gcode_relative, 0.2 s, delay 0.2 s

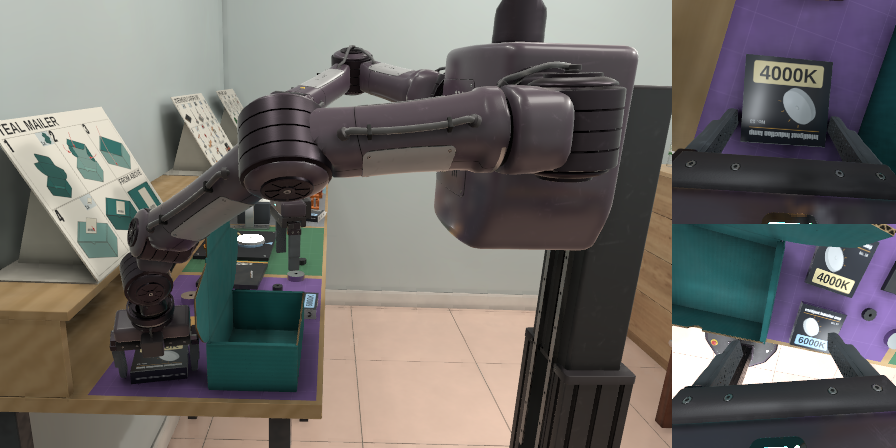R 390 -221 153, 0 0 -100, 28 -96 0, 98. L 597 -27 19, 7 -37 -93, -98 -19 1, 104. Base. Camera 348 769 504, -5 -96 -28, -100 5 3

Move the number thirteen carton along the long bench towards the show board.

T2 G91 G1 X0.0 Y0.0 Z0.0 A0.0 B0.0 C0.0 S98.3
